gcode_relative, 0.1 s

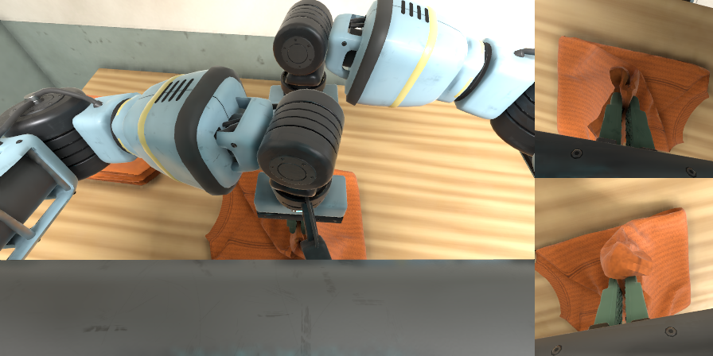R 478 -70 185, -1 -11 -99, -11 -99 11, 6. L 299 -51 186, 0 -9 -100, 12 99 -9, 7. Base. Head 0 57. Camera 145 1 570, 54 0 -84, 0 -100 0

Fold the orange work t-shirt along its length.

T1 G91 G1 X0.0 Y0.0 Z0.0 A0.0 B0.0 C0.0 S4.3
T2 G91 G1 X0.0 Y0.0 Z0.0 A0.0 B0.0 C0.0 S4.4
M100 (base) 0.7 4.3 0.0
